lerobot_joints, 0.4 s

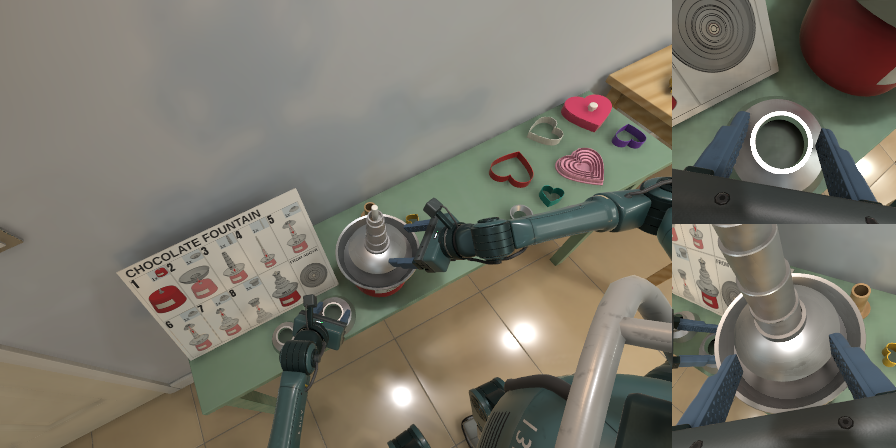R joints 60 42 -79 120 -147 56 48, 478 -39 199, 59 46 -67, 61 -79 -1, 80. L joints 12 39 -35 101 -130 47 -16, 475 158 36, 48 -49 -73, -71 -71 0, 61. Torso joints 433. Base. Camera 183 171 918, 50 -13 -86, -44 -89 -13
{"right_j1.pos": 59.9, "right_j2.pos": 41.6, "right_j3.pos": -78.7, "right_j4.pos": 120.2, "right_j5.pos": -147.2, "right_j6.pos": 56.5, "right_j7.pos": 47.9, "right_grip.pos": 72, "left_j1.pos": 12.5, "left_j2.pos": 39.1, "left_j3.pos": -34.7, "left_j4.pos": 101.3, "left_j5.pos": -130.2, "left_j6.pos": 46.8, "left_j7.pos": -15.6, "left_grip.pos": 56, "t1.pos": 433.4, "forward.pos": 0.0, "left.pos": 0.0, "turn_left.pos": 0.0}

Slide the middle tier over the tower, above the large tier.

{"right_j1.pos": 59.7, "right_j2.pos": 42.0, "right_j3.pos": -78.5, "right_j4.pos": 120.6, "right_j5.pos": -147.5, "right_j6.pos": 56.7, "right_j7.pos": 48.3, "right_grip.pos": 72, "left_j1.pos": 12.5, "left_j2.pos": 39.4, "left_j3.pos": -34.5, "left_j4.pos": 101.7, "left_j5.pos": -130.1, "left_j6.pos": 47.0, "left_j7.pos": -15.5, "left_grip.pos": 39, "t1.pos": 433.5, "forward.pos": -0.1, "left.pos": 0.0, "turn_left.pos": 0.0}
